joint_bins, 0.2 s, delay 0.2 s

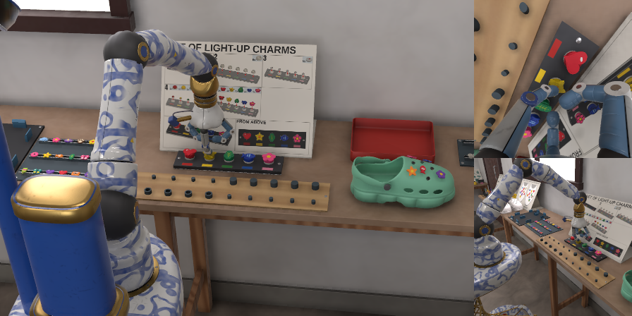R joints -5 40 -23 91 19 53 -24, 560 -95 38, 0 1 -100, 100 -2 0, 11, tips 0 2 145, 16 9 108, -17 10 108. Torso joints 450. Base. Camera -1129 -495 1236, 80 15 -58, 16 -99 -4

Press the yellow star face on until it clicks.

115 125 127 131 128 128 139 19 128 130 127 128 128 128 128 128 128 128 128 128 128
